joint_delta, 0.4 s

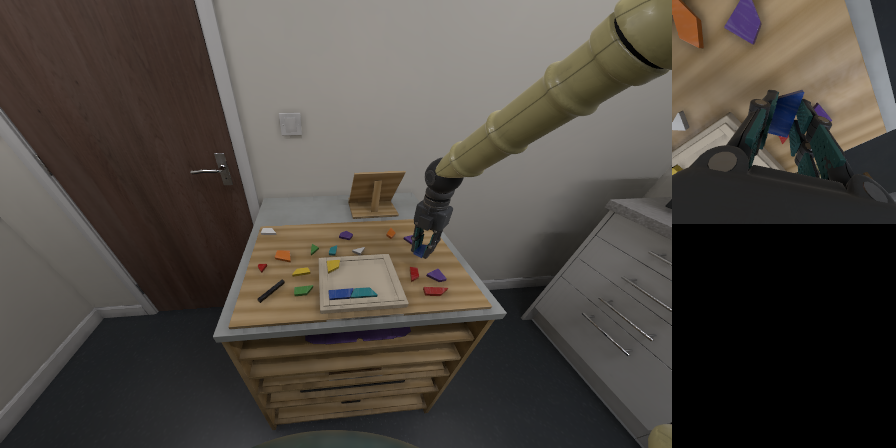R joints 154 15 7 116 -26 -42 64, 656 -259 82, 0 -1 -100, -70 -71 1, 26. Torso joints 527. Base. Camera 138 0 532, 82 1 -58, 1 -100 0

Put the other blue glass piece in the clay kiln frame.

R501577600560350471204490 B500500500
